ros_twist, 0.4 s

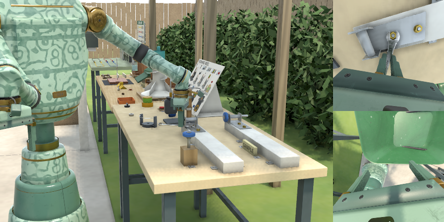R 430 -340 154, 0 0 -100, 0 -100 0, 110. L 334 484 57, 1 0 -100, 48 -88 0, 13. Base. Camera 1473 -839 511, -66 71 -22, 73 68 0

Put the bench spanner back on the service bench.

right_twist: {linear: {x: 0.000, y: 0.000, z: 0.000}, angular: {x: 0.00, y: 0.00, z: 0.00}}
right_gripper: {position: 0.110}
left_twist: {linear: {x: -0.004, y: 0.007, z: 0.000}, angular: {x: 0.01, y: 0.01, z: -0.16}}
left_gripper: {position: 0.000}
cmd_vel: {linear: {x: 0.000, y: 0.000}, angular: {z: 0.000}}
